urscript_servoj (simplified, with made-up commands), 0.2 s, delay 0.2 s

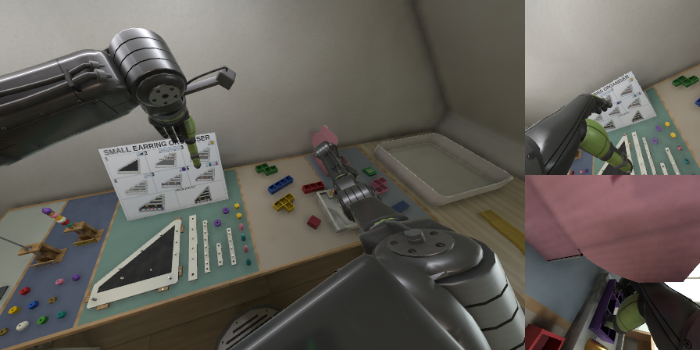R joints 38 37 -4 41 -14 -105 65, 354 -618 802, -54 13 -83, -26 -97 1, 20, tips 15 23 124, 15 70 125, 6 45 63, -10 43 56, -22 42 51. L joints 106 9 -80 95 69 -97 83, 477 -53 1159, 0 0 -100, -100 0 0, 96, tips 15 12 123, 21 -106 124, 4 -106 125, -13 -107 122, -28 -104 102. Torso joints 451. Base. Camera 94 -42 1421, 61 -33 -72, -48 -88 0
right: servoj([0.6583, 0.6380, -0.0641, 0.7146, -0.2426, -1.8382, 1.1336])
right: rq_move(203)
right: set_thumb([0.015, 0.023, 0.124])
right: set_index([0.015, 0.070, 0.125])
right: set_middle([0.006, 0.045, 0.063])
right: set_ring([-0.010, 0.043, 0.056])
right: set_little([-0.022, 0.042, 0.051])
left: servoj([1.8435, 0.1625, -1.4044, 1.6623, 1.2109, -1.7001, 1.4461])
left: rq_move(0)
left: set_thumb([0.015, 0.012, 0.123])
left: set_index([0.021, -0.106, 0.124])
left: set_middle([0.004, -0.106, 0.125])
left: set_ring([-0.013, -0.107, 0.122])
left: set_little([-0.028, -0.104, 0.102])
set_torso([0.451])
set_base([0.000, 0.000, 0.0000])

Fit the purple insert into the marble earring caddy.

right: servoj([0.6818, 0.6262, -0.0724, 0.6554, -0.2503, -1.8007, 1.1478])
right: rq_move(244)
right: set_thumb([0.016, 0.033, 0.122])
right: set_index([0.017, 0.060, 0.123])
right: set_little([-0.022, 0.042, 0.050])
left: servoj([1.8434, 0.1617, -1.4046, 1.6609, 1.2108, -1.6997, 1.4455])
set_base([0.000, 0.000, 0.0002])
